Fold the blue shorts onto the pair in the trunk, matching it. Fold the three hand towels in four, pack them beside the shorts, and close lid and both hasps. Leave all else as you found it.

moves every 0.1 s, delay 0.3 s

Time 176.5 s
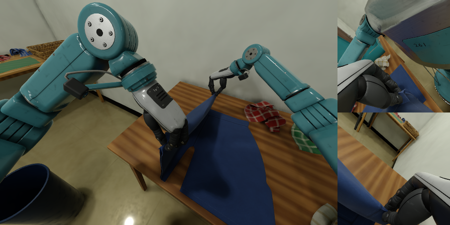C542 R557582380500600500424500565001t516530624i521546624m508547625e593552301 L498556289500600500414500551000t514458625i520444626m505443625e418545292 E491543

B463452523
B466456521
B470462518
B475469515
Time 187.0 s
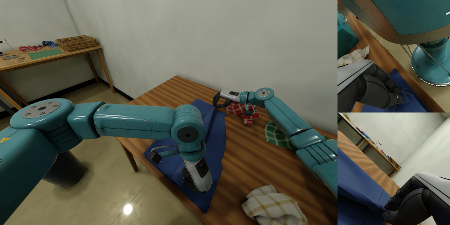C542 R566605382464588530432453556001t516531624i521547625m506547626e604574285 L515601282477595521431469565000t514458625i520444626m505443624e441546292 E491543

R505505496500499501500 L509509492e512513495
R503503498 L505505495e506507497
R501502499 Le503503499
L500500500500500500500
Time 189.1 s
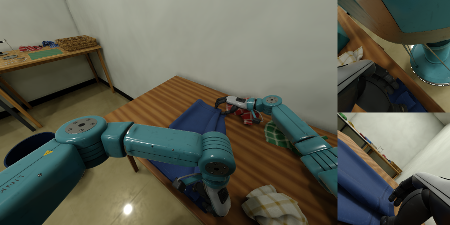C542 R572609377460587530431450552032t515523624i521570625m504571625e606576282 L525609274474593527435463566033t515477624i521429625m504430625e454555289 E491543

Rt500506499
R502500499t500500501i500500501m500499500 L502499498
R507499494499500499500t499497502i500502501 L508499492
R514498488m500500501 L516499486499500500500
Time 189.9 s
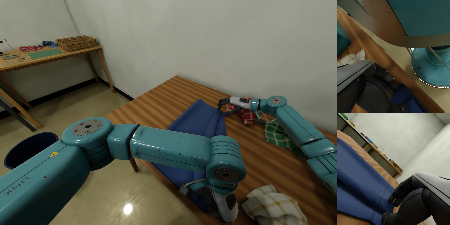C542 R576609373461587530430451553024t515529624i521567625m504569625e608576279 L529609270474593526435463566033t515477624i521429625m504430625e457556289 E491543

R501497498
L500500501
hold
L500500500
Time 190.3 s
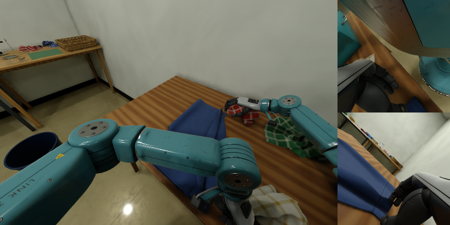C542 R582606368465589528430455556031t515524624i521570625m504571625e616572272 L535605266477595521429469563033t515477624i521429625m504430625e461556288 E491543

hold
hold
hold
hold
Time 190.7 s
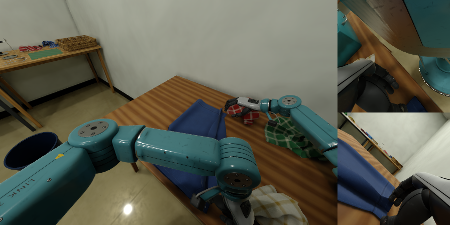C542 R582606368465589528430455556032t515523624i521570625m504571625e616572272 L535605266477595521429469563033t515477624i521429625m504430625e461556288 E491543

R499494500498501498500 L499496503498500497500
R497487500496502495500 L497491508495499494500
R494482501493503492500 L492488514492499492500
R491481503491503490500 L488488518490499490500e469503505
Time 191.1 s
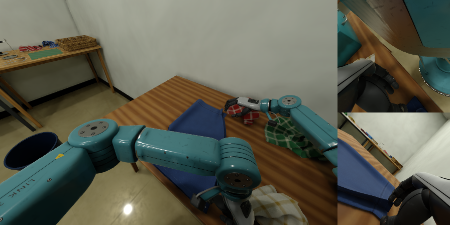C542 R582606368465590528430455556032t515523624i521570625m504571625e616572272 L535605266477595521429469563033t515477624i521429625m504430625e461556287 E491543

R488487506491504490500 L484492521491499490500e465494506
R484494509493504492500 L480496523493499492500e466490506
R480499512494503493500 L477500524495499495500e469495503
R477502515494502494500 L475502525497499497500e472501500
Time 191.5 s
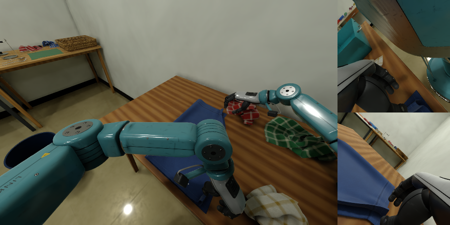C542 R579599368478595520428470563032t515523624i521570625m504571625e618566275 L531601272490599509425486565033t515477624i521429625m504430625e452558289 E491543

R475502518495502495500 L474502525498500497500
R475505518495502495500 L474503524498500497500
R477510517495502494500 L475507523498500498500
R480515516495502494500 L476512521498500499500
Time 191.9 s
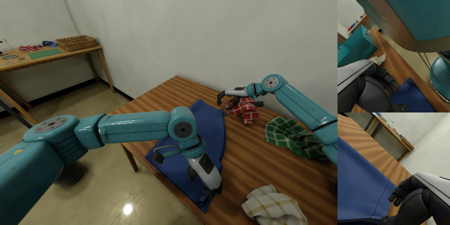C542 R571599373488599511429484568032t515523624i521570625m504571625e612564283 L522601282497600503424496564033t515477624i521429625m504430625e438556290 E491543

R486520511496501495500 L482517516
R491522507497500496500 L487520511
R495520505498500497500 L492519506
R497515504498500498500 L495514504
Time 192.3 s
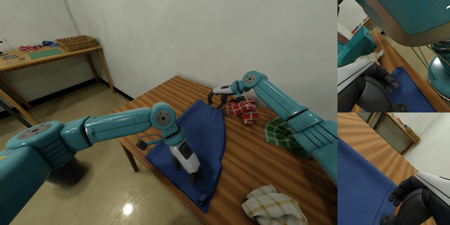C542 R562604380496600504430495571032t515523624i521570625m504571625e601563293 L512604291500600500424500565033t515477624i521429625m504430625e429559288 E491543

R498509502 L497508502
R499503500
hold
hold
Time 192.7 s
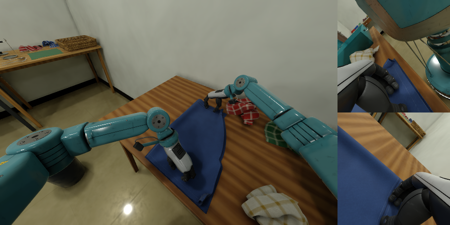C542 R560611382500600500430500571032t515523624i521570625m504571625e595564297 L509611293500600500424500565033t515477624i521429625m504430625e426563287 E491543

hold
R503500497 L504500497
R506500495 L509500493
R509501492 L513500489
R511501490 L516500487e510498503
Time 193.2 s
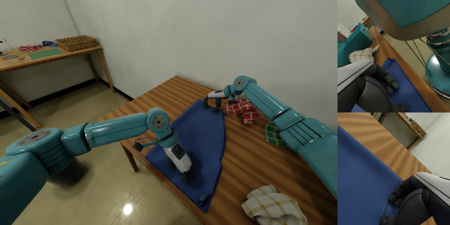C542 R560611382500600500430500571032t515523624i521570625m504571625e594565297 L508612294500600500424500565033t515477624i521429625m504430625e426563287 E491543

R512501489 L518500485
R513500489 L517500485
R512500488 L517500485
R512501488t500499500m500499500 L517500486
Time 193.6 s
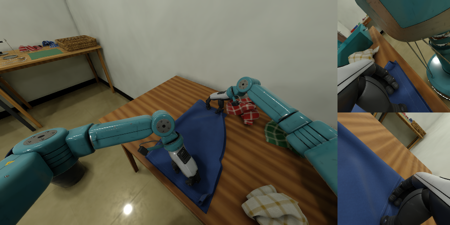C542 R564611379500600500430500571032t515524624i521570625m504571625e599565294 L513612290500600500424500565033t515477624i521429625m504430625e430563287 E491543

R512501489 L518500485
R512500489m500499501 L517500485
R512501489 L517500485
R513501489 L517501486
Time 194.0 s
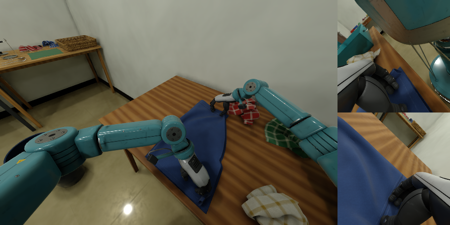C542 R569611374500600500430500571031t515524624i521570625m504571625e605566289 L521611283500600500424500565033t515477624i521429625m504430625e435563288 E491543

R512501489t500498500 L517501486
R512500489t499498501 L517500486500500500500
R512501488e512495490 L517500485
R512501489e512494489 L517500485
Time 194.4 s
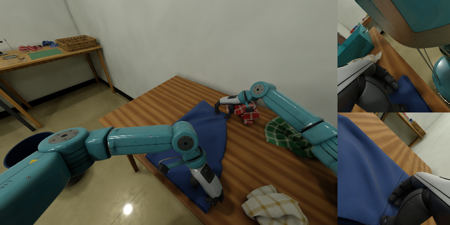C542 R574612369500600500430500571031t515524624i521570625m504571626e610566285 L528612277500600500424500565033t515477624i521429625m504430625e441564288 E491543

R512501490m500499499 L515500487
R510501491 L513500489
R508501493 L511500491
R505501495 L508500494
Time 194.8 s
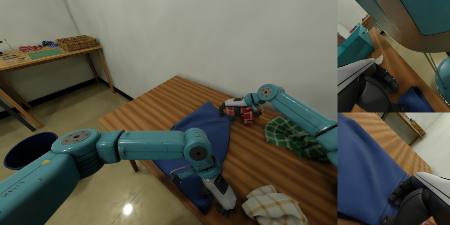C542 R579612365500600500430500571033t515523625i521570625m504571626e615564280 L535612271500600500424500565033t515477624i521429625m504430625e448565287 E491543

Rt500500499 L504500497
hold
hold
hold
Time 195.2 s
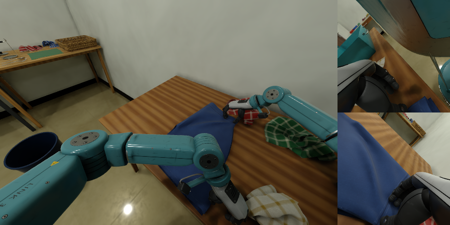C542 R582612362500600500430500571032t515523625i521570625m504570625e618563277 L540612267500600500424500565033t515477624i521429625m504430625e452565287 E491543

hold
R500491499500501499500t499499500 L500491501500498500500
R500480497500502499500 L501480501500496500500e498486505
R500468495500503500500 L501468502500493500500
R500462493500504500500t500500501m500501500 L500462503500491500500
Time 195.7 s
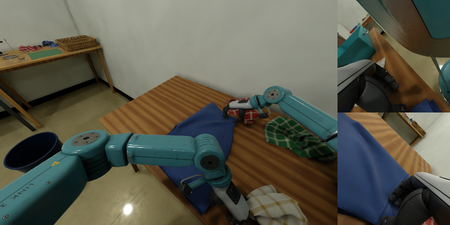C542 R582612361500600500430500571032t515523624i521570625m504570625e618563277 L540611267500600500424500564033t515477624i521429625m504430625e453565286 E491543

R499460491500506500500 L498460504500489500500e493468510
R499460488500507500500t501501500 L497462505500488500500e490462510
R500463484501508501500 L493465508500486500500e485459508
R500466481502508501500 L487468511499484500500e479461505
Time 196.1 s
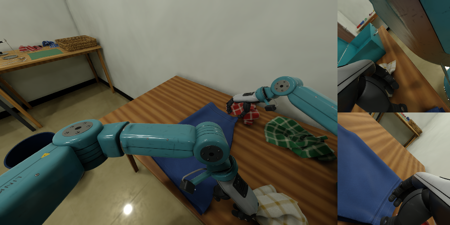C542 R582598359501600500434500575033t514522624i521570625m504570625e620559275 L540598268500600500417500556033t515477624i521429625m504430625e451558289 E491543

R500470477501509501500 L481471516500484500500e473465503
R500472475501509502500 L476474520500485500500e470473500
R501476475501508502500 L473478523500486500500e467482498
R501479474502507501500 L472480524500486500500e466487497
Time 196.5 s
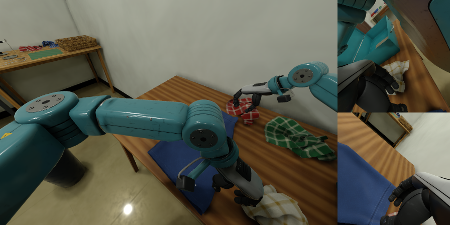C542 R582583352500600502443498582032t515524624i521570625m504571625e626551270 L536583272500600500407500537033t515477624i521429625m504430625e445541292 E491543

R501483473501507501500 L470484526500487500500e467490495
R501484474501507501500 L469487527500488500500
R501486474501506501500 L469489527500489500500
R501490473501506501500 L469492526499490501500
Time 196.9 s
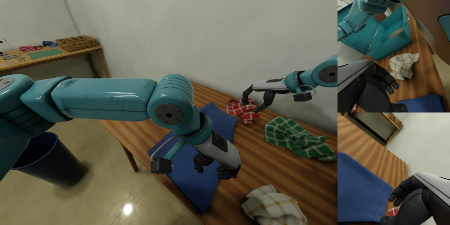C542 R582573341499600505453495588032t515524624i521570625m504571625e632542259 L525574281500600500401500516033t515477624i521429625m504430625e432532292 E491543

R501493476501505501500 L471494525500491501500
R501495479501504501500 L475496522500492500500
R501497483500503501500 L480498517500494500500
R500498488500503501500 L486500512500496500500
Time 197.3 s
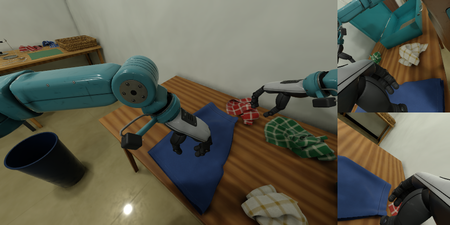C542 R583568330498600507462493592032t515524624i521570625m504571625e634530247 L511570293500600500400500501033t515477624i521429625m504430625e418531289 E491543

R500499494 L493500507500498501500
L498500503500499501500
hold
L500500500
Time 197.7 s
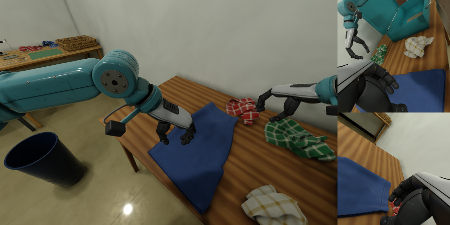C542 R583567324498600508466491594032t515524624i521570625m504571625e634522238 L504569299500600500400500493033t515477624i521429625m504430625e410532286 E491543

R500500500
B501503495
B503507485
B506511473
R500500500 B509516462
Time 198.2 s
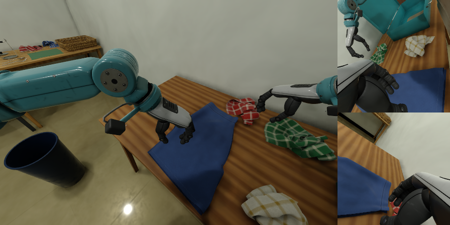C542 R583567324497600508466492594032t515524624i521570625m504571625e634521238 L504569300500600500400500492033t515477624i521429625m504430625e410531286 E491543

B511520453
B513524445
B515527437
B516529431
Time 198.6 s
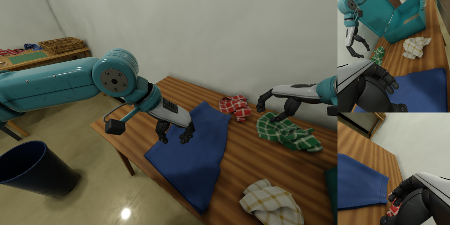C542 R583567324497600508466492594032t515524624i521570625m504571625e634521239 L504569300499600500400499492033t515477624i521429625m504430625e410531284 E491543

B517531426
B518532423
B519533422
B519532422
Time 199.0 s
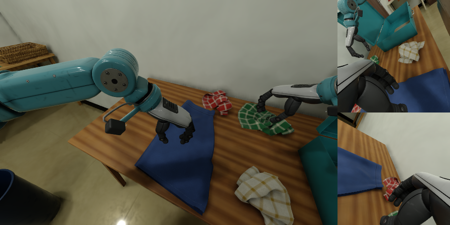C542 R583567324497600508466491594032t515524624i521570625m504571625e635521240 L504569300500600500400500492033t515477624i521429625m504430625e410531283 E491543

B519532423
B518531427
B516529432
B514526438
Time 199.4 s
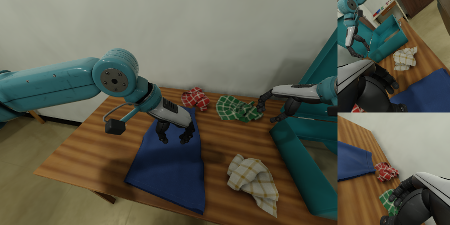C542 R583567324497600508466491594032t515524624i521570625m504571625e635521240 L504569300500600500400500492033t515477624i521429625m504430625e410531282 E491543

B513522445
B511519454
B508515464
B505511475
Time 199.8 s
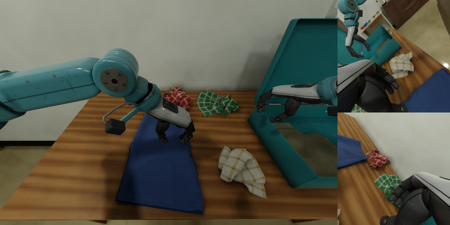C542 R583567324497600508466491594032t515524624i521570625m504571625e634521240 L504569300500600500400500492033t515477624i521429625m504430625e410531283 E491543

B503506486
hold
hold
hold
